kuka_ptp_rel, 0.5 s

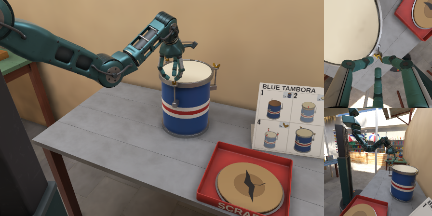R joints 48 44 74 19 -82 153, 487 -403 346, 0 -1 -100, -95 30 0, 26, tips 0 -21 153, 18 11 153, -18 10 153. Torso joints 774. Base. Camera -483 -395 831, 83 4 -55, 2 -100 -4

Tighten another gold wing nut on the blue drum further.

PTP_REL {A1 3.47, A2 7.67, A3 -16.36, A4 17.85, A5 -10.96, A6 -38.92}
GRIP(24.7)
SET_thumb({thumb_x 0.0, thumb_y 1.0, thumb_z -0.2})
SET_index({index_x -1.8, index_y -1.1, index_z 0.0})
